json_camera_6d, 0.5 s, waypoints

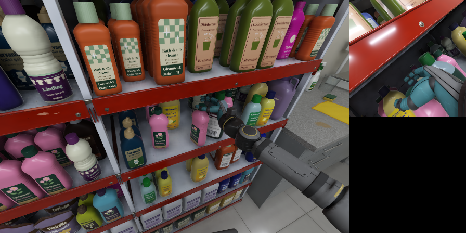R 103 -54 587, -89 -28 36, 46 -56 69, 47, tips 13 10 105, 20 68 106, 5 70 105. Base. Head -9 37. Camera 1573, 0 -80 -60
{"arm": {"position": [0.103, -0.054, 0.587], "rotation": [-0.010, -0.782, -0.623, 0.458, -0.557, 0.693], "gripper": 0.047, "thumb": [0.013, 0.010, 0.105], "index": [0.020, 0.068, 0.106], "middle": [0.005, 0.070, 0.105]}, "base": [0.000, 0.000, 0.000], "head": [-0.158, 0.640]}

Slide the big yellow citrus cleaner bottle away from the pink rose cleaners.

{"arm": {"position": [0.029, -0.086, 0.593], "rotation": [0.054, -0.749, -0.660, 0.599, -0.504, 0.622], "gripper": 0.057, "thumb": [0.013, 0.004, 0.105], "index": [0.020, 0.074, 0.106], "middle": [0.005, 0.074, 0.106]}, "base": [0.000, 0.000, 0.001], "head": [-0.158, 0.639]}
